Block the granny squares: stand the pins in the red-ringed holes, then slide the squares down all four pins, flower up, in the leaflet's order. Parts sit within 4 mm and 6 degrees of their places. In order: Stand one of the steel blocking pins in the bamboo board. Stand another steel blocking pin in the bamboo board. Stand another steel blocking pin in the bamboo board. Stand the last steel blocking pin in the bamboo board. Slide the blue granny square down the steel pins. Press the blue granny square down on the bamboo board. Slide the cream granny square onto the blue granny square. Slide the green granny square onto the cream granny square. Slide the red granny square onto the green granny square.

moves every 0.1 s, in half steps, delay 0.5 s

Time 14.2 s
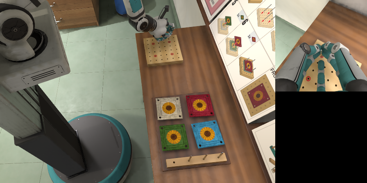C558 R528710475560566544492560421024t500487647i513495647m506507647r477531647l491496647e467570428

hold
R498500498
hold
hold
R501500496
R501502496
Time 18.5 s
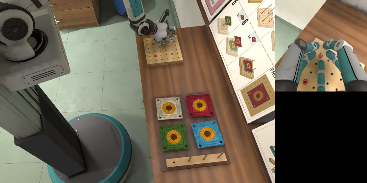C558 R528713474561566543492560420037t500480646i519494647m512516647r477531647l481494647e467572428

R503496387500512500500
R501498387500512500500
R501500387502514498500
R503498387502516498500
R503498387500516498500
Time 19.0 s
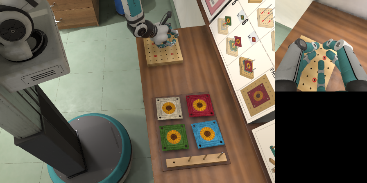C558 R530703450566566536484560422037t500480646i519494647m512516647r477531647l481494647e471562415

R504498385500516500500
R504500385500516500500
R503498387500516498500
R503498387500516498500
R501500387500516500500
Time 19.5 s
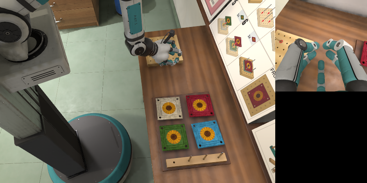C558 R531703420570565529474561425037t500480646i519494647m512516647r477531647l481494647e478561397

R501500387500518500500
R503498389500518498500
R503498389500516498500
R503500389500514500500
R503498387500514500500
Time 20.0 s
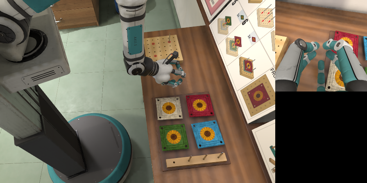C558 R532703390574564519464561430037t500480646i519494647m512516647r477531647l481494647e481561376

R503498387500516498500
R501498389500514498500
R503498389500514500500
R503498389500514500500
R503498391500512500500
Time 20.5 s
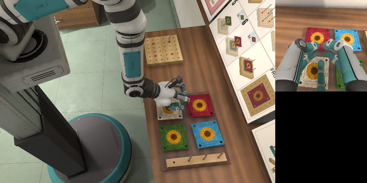C558 R533703360576564508455562436037t500480646i519494647m512516647r477531647l481494647e478562354

R502498395498510500500
R501496403498508500500
R500498427500506498500
R498498453500506500500
R499498480
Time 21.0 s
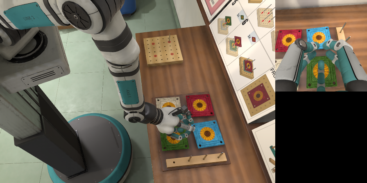C558 R535703330577563499448563442037t500480646i519494647m512516647r477531647l481494647e471563337

hold
hold
hold
hold
R497498504
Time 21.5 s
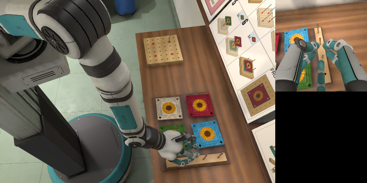C558 R535703310577563494444563445037t500480646i519494647m512516647r477531647l481494647e467565328

R497498506
hold
hold
hold
R496514499
R496532499
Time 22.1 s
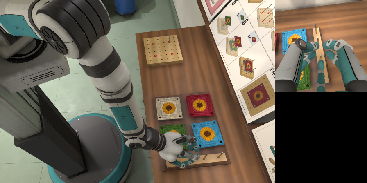C558 R536703310577563493444562446037t500480646i519494647m512516647r477531647l481494647e467565329

R496548499
R498552500
R496544501
R498528502
R498516502
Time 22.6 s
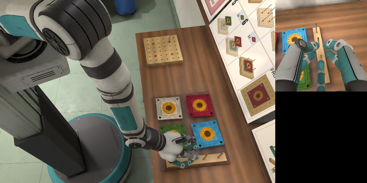C558 R535707310577563494444562446037t500480646i519494647m512516647r477531647l481494647e468568328

R498508502
hold
hold
hold
Rt500505501i496501500m497497500l504501500
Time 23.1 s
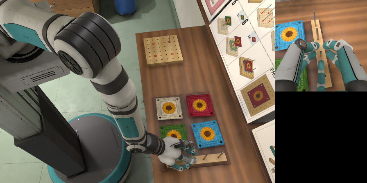C558 R535717310577563494444563445037t500480646i519494647m512516647r477531647l481494647e470578326

hold
Rt500506500i496501500l504501500
Rt500505499i496501500m498497500l504501500
Rt500503499i496501500m498497500l504501500
Ri497501500m498497500l504502500
Rm498497500l504502500
Rm498497499
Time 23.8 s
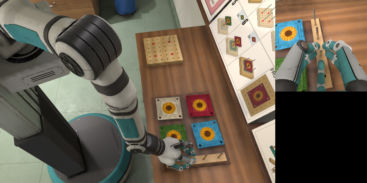C558 R535718310577563493444562446032t500484647i516494647m510514647r477531647l484494647e470578326

Rm498497500l505501499
Ri499501499m498497499
hold
Rm498496499
hold
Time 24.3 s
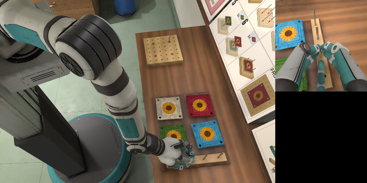C558 R535718310577563493444562446026t500488646i513496647m507510647r477531647l488496648e470578326

hold
Rm498495498
Rm497494497
Rm496493496
Rm497494496l503501498
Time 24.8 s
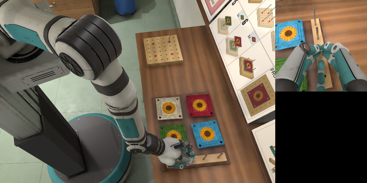C558 R535718310577563493444562446025t500488647i513496647m506508648r477531647l490497648e470578326

Rm498495497l505502497
Rm498496498l506503497
Rm498497498l508504496
R498486502m498498498
R498470502m499498498l508504495
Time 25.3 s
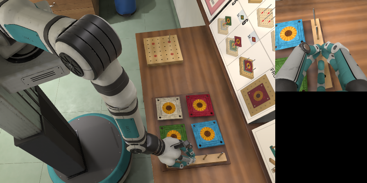C558 R535718310577563493444562446024t500487647i513495647m505507647r477531647l489496648e470578326

R497460506500498500500l508503496
R496456512500494500500
R497460540500490500500
R496466572500488500500
R496478598500486500500
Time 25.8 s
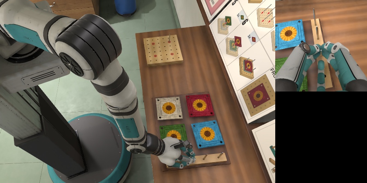C558 R535716310577563493444562445025t500487647i513496647m506508648r477531647l490497648e470576326

R495486608500486500500
R495492610500488500500
R495494610500488500500
R495498610500486500500
R495498610500484500500
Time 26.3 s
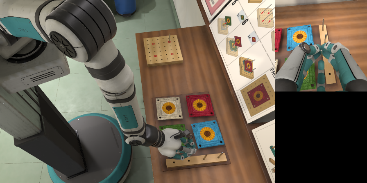C558 R535706321577564499448562441025t500488646i513496647m507508648r477531647l491498648e471566333

R495498610500484500500
R495498610502482500500
R493498610502482500500
R495498610500482500500
R495498610500482500500
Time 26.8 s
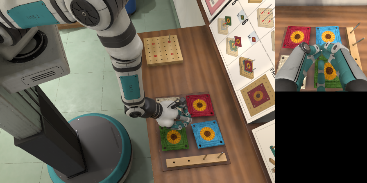C558 R534705350576564508455562435025t500488646i513496647m507508648r477531647l491498648e478564350

R495498610500482500500
R495498608500482500500
R495498608500480502500
R495498608500482502500
R495496608502482500500
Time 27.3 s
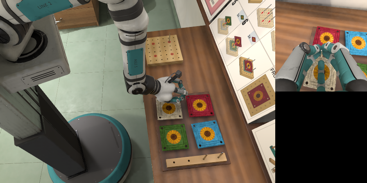C558 R533705381574564520466562429025t500488646i513496647m507508648r477531647l491498648e482563370

R495498608502484500500
R495498608500486500500
R495500610500488500500
R495502608500488500500
R496508602500488500500
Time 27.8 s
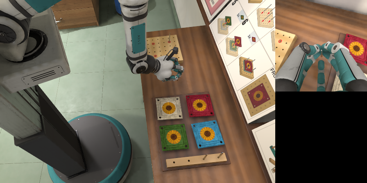C558 R532705410569565531477561424025t500488646i513496647m507508648r477531647l491498648e480563391

R495512592500488502500
R497518566502488502500
R497520534502490500500
R499516510
hold
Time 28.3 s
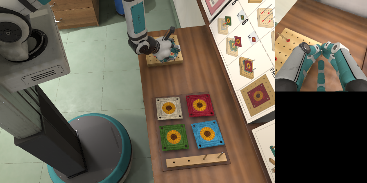C558 R531706440564565540486561422025t500488646i513496647m507508648r477531647l491498648e475565410

R498500498
hold
hold
hold
hold
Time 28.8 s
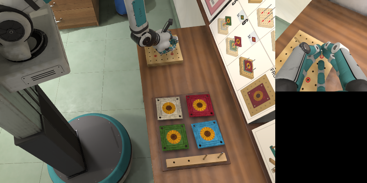C558 R530711453561566544492561421025t500488646i513496647m507508648r477531647l491498648e475570415

R501498494
R501498492
hold
hold
hold
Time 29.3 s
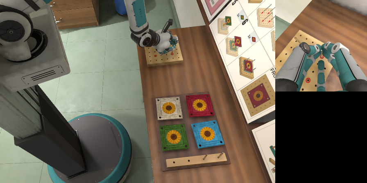C558 R530711453561566545492561421025t500488646i513496647m507508648r477531647l491498648e475570415

R498502498502500498500
R498506498504500499500
R498506498
hold
hold
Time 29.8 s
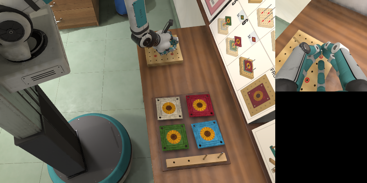C558 R531711452561566545492561421025t500488646i513496647m507508648r477531647l491498648e475570415

hold
R498500498
R498502498
R498504498
R500504498
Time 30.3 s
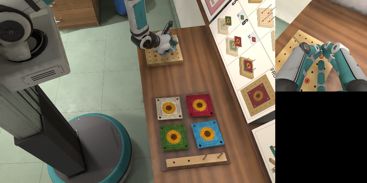C558 R531712452561565546492562422025t500488646i513496647m507508648r477531647l491498648e476571415

R500504498
R498502498
R498500498
hold
hold
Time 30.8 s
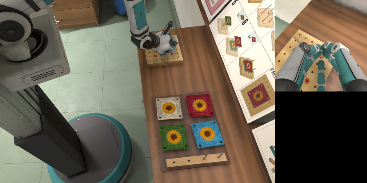C558 R530713452561565546492562422025t500488646i513496647m507508648r477531647l491498648e476573415

R498502498
R498506498
R498510498
R498512498
R499514496
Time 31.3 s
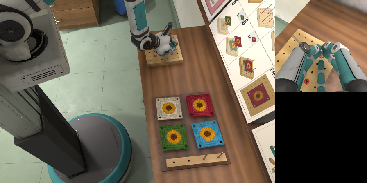C558 R530714452561565546492562422025t500488646i513496647m507508648r477531647l491498648e476573415

R501512496
hold
R498500498
hold
hold
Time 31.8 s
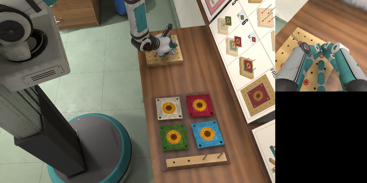C558 R530717452561565546492562422025t500488646i513496647m507508648r477531647l491498648e477576416

Rt500495499i504499500m502503500l496499500
hold
Rt500494500i504499500m502503500
Rt500496501i504499500m502503500l496499500
Rt500497501i503499500m502503500l496498500
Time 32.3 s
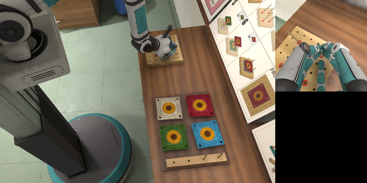C558 R530718452561565546492562422025t500488646i513496647m507508648r477531647l491498648e477577416

Rm502503500
Rm502503500l496498500
Rm502503500l496498500
hold
Rl497499500
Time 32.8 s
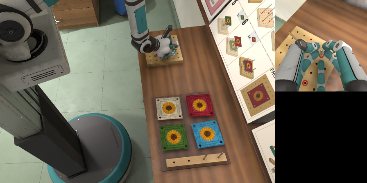C558 R530718452561565546492562422033t500481646i518494647m509512647r477531647l486497647e477577416

hold
hold
R498480498
R499460496
R503442480500506500500
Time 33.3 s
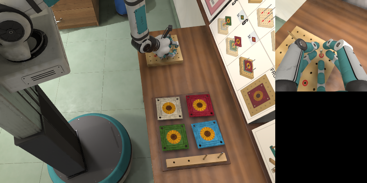C558 R530718452561565546492562422037t500480647i519494647m512516647r477531647l481494647e477577416

R504438458500510500500
R508450430500514498500
R513468409500514498500
R514482397500512500500
R515490395500512500500
R513496393500514500500
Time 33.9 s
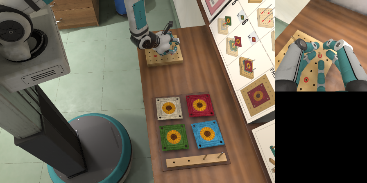C558 R531708448563565543489562423037t500480647i519494647m512516647r477531647l480494647e475567413

R513498395500514498500
R513498395500516498500
R513500395500516500500
R513498395500516500500
R513498395500518498500
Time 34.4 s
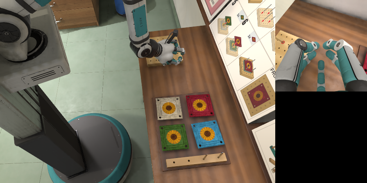C558 R535703422568564535480562424037t500480647i519494647m512516647r477531647l480494647e479562396

R513498395500518498500
R514498397498518500500
R515498395498518500500
R513498395500518498500
R510500396500518500500
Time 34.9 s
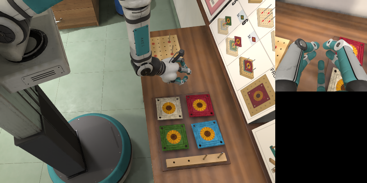C558 R539703394573563525470563428037t500480647i519494647m512516647r477531647l480494647e481562378

R512498397500518500500
R514498397498516500500
R512498397498516498500
R512498397500516498500
R512498397500516500500
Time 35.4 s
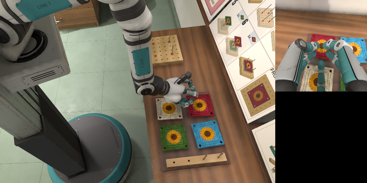C558 R543703366576563513459563434037t500480647i519494647m512516647r477531647l480494647e480563360

R512498397498514500500
R512498399498512500500
R511498403500512500500
R510496413500510500500
R507498436500506500500
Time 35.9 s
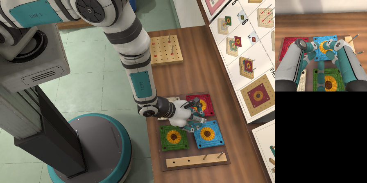C558 R547703338578563502451563440037t500480647i519494647m512516647r477531647l480494647e476565345

R503498460500504500500
R500496482
R499496496498502498500
hold
hold
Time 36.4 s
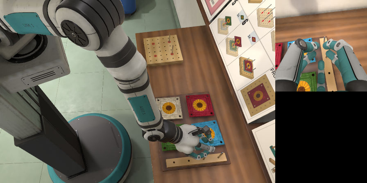C558 R550703314578563495446563445037t500480647i519494647m512516647r477531647l480494647e472568334

R498496502500500500500
hold
R496506499
R496524499
R496540499
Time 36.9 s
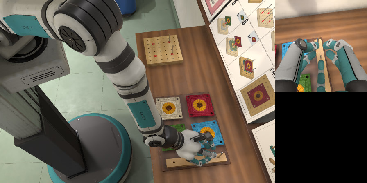C558 R551703311578562494445563445037t500480647i519494647m512516647r477531647l480494647e472569333

R496550499
R496548501
R496536501
R498520502
R498510502
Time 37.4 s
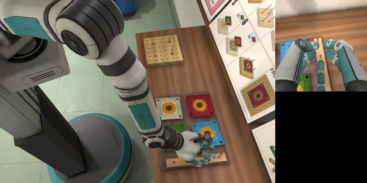C558 R550708311578562494445563445037t500480647i519494647m512516647r477531647l480494647e473573332

R498504502
hold
hold
hold
hold
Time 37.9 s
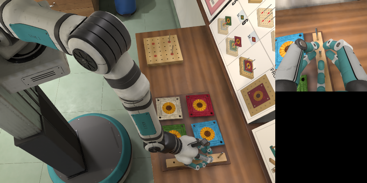C558 R550717311578562494445563445037t500480647i519494647m512516647r477531647l480494647e475581331

R496498501
R495498503
hold
R497496504
R498496502
hold
Rt500505501i496501500m497497500l504501500
hold
Rt500506500l504501500
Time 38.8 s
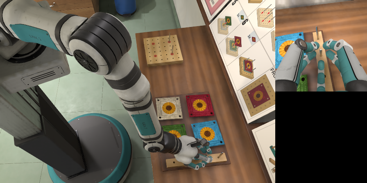C558 R550718311578562494445563445037t500480647i519494647m512516647r477531647l480494647e475581331

Rt500505499i496501500m498497500l504501500
Ri496501500m498497500l504501500
Rm498497500l504501500
Rm498497500l504501500
Rm498497500l504501500
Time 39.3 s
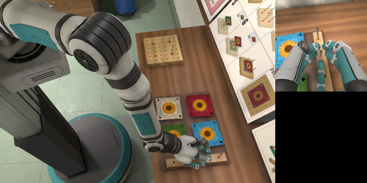C558 R550717311578562494445563445031t500485648i516495647m510513647r477531647l484495647e475581331

Rm497496499l504502499
Ri499501499l504501498
Rm497496498
Rm497495497
Rm496493496l503501499
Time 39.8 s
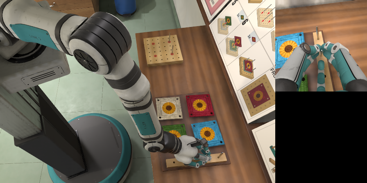C558 R550717311578562494445563445026t500488647i513496647m507510648r477531647l488496648e475581331

Rm496493496
Rm496493496
Rm497493496l507502497
hold
Rl508502496
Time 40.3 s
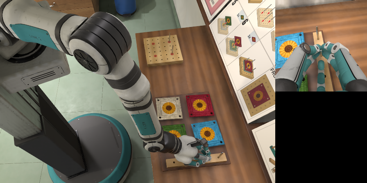C558 R550717311578562494445563445024t500488647i513496647m505508647r477531647l489497648e475581331

hold
Rm497494496l508503495
R498490502
R498476502
R495462503500498500500
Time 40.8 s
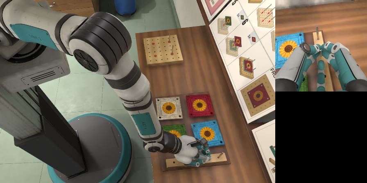C558 R550717311578562494445563445024t500487647i513495647m505507647r477531647l490496648e475581331

R495454509500496500500
R490454529500494500500
R481462564500490500500
R473474591500488500500
R470484603500490500500
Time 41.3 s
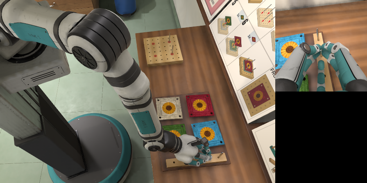C558 R550713312578562494445563445024t500487647i513495647m505507647r477531647l490497648e474577332

R469492607500490500500
R469496609500490500500
R469498607500488500500
R469498607500486500500
R469498607500486500500
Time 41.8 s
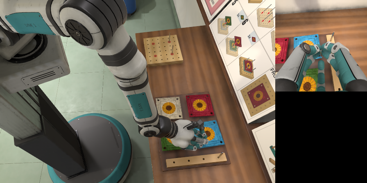C558 R545705329578563500450563441024t500488647i513495647m506506647r477531647l490497648e475567340

R469498607500486500500
R467498606500484502500
R467498606500484502500
R469498605502484500500
R471498605502484500500
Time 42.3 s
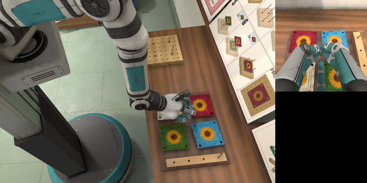C558 R537705358577563508456563436024t500488647i513495647m506506647r477531647l490497648e479564355

R469498605500484500500
R469498607500484500500
R469500607500484500500
R469498605500484500500
R469498605502484500500
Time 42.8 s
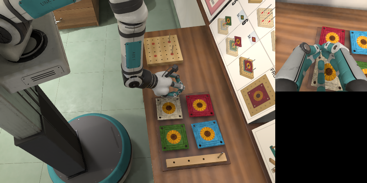C558 R529705386575564519465562430024t500488647i513495647m506506647r477531647l490497648e482563374

R469498605502484500500
R469498605500486500500
R471498605500486502500
R471498605500486502500
R470498603500488500500
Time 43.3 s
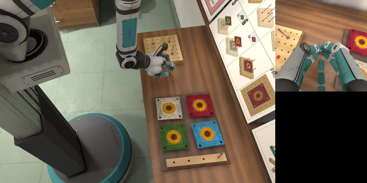C558 R521705415571564529475562426024t500488647i513495647m506506647r477531647l490497648e479563397

R470498603502490500500
R470500603502490500500
R472504601500490500500
R473512593500490502500
R478518574500490502500
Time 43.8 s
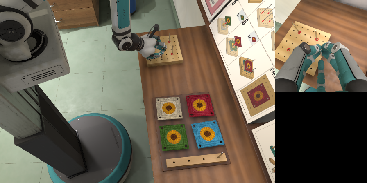C558 R513705444567565537484561423024t500488647i513495647m506506647r477531647l490497648e469563419

R486522542500490500500
R494518517
hold
hold
R498498498
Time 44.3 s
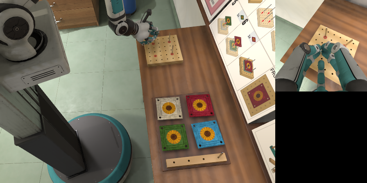C558 R506708470562565543490561422024t500488647i513495647m506506647r477531647l490497648e459566434

hold
R500500498500500502500
R501502496501500506500
R503504496501500506500
R501504496
R498502498
